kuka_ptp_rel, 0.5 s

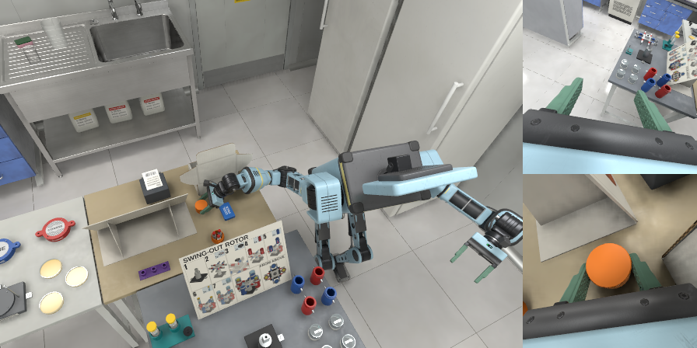R joints -22 2 99 110 -133 66 14, -151 -732 23, 0 -71 -70, -100 0 0, 60. L joints 111 35 -35 106 -88 78 2, 532 90 374, 37 -79 -49, -91 -42 0, 81. Torso joints 341. Base. Camera 832 -751 1483, -60 19 -78, 25 97 5

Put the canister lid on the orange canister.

R: PTP_REL {A1 -1.43, A2 0.74, A3 2.10, A4 1.64, A5 1.84, A6 2.75, A7 0.56}
R: GRIP(45.7)
L: PTP_REL {A1 -0.23, A2 0.08, A3 0.00, A4 0.07, A5 -0.02, A6 -0.10, A7 -0.08}
SET_torso({t1 1.0})
